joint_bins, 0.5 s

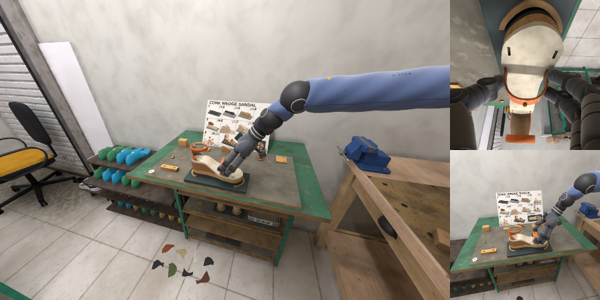R joints 129 54 -117 129 -44 12 19, 657 -110 103, 24 53 -81, -90 44 2, 59, tips 0 -40 176, 15 42 177, -15 39 178. Torso joints 513. Base. Head -9 30. Camera 144 -21 474, 86 -14 -50, -16 -99 0

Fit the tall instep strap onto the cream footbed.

126 128 128 129 128 126 127 74 128 128 128 128 128 128 128 128 128 128 128 128 128 128 128
